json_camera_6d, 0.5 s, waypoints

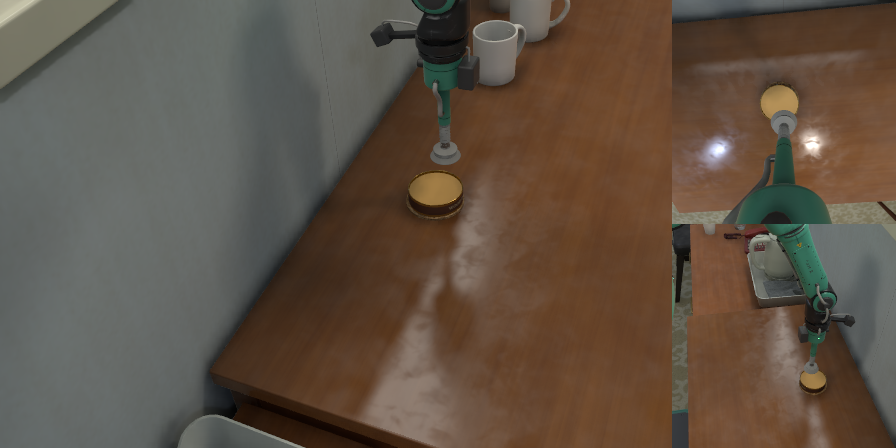R 163 -102 1110, 12 73 67, 42 -65 63, 40. Camera 776, -12 -73 -67
{"arm": {"position": [0.163, -0.102, 1.110], "rotation": [-0.899, -0.205, 0.386, 0.420, -0.652, 0.631], "gripper": 0.040}}

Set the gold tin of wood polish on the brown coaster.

{"arm": {"position": [0.158, -0.133, 1.080], "rotation": [-0.898, -0.200, 0.391, 0.420, -0.652, 0.631], "gripper": 0.040}}
